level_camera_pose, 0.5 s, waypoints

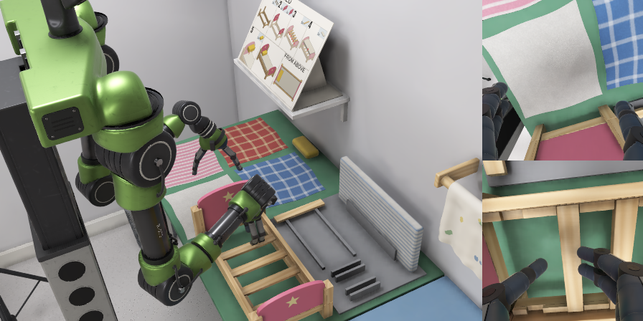R -63 1203 1193, 0 100 0, 41 0 -91, 36, tips 0 -27 145, 12 26 147, -12 26 146. L -172 1133 1439, 0 100 0, 100 0 -1, 126, tips 0 75 145, 12 -74 147, -12 -74 147. Base. Camera 1292, -5 61 79, 100 8 0
R484801548500600500541500409036t500500500i500500500m500500500 L457783610500600500600500499126t500500500i500500500m500500500 B500500500

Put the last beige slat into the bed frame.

R513801580498600504542505409036t500501500
